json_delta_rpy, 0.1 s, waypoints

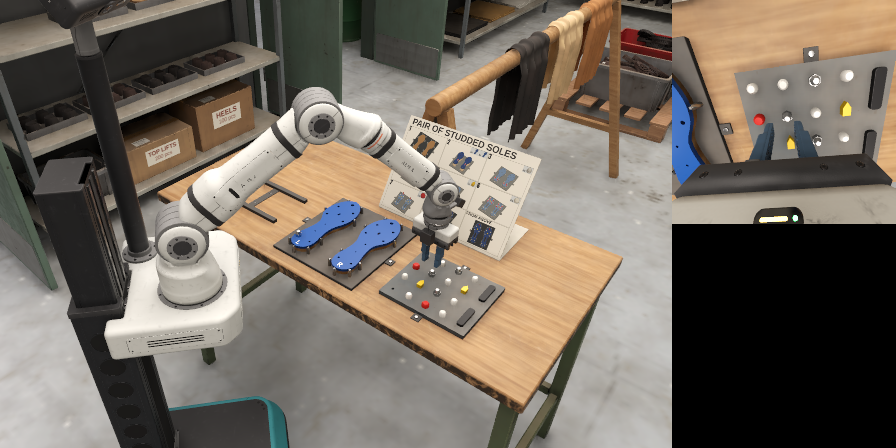R 672 35 55, 0 1 -100, 61 -79 0, 28. Base. Camera 228 -1059 1022, 14 79 -59, 99 -17 0

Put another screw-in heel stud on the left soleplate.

{"arm": {"position": {"x": 5.1, "y": -2.5, "z": -9.1}, "rotation": {"roll": -0.1, "pitch": -0.4, "yaw": 2.5}}, "base": {"forward": -0.4, "left": 0.0, "turn_left": 0.0}}
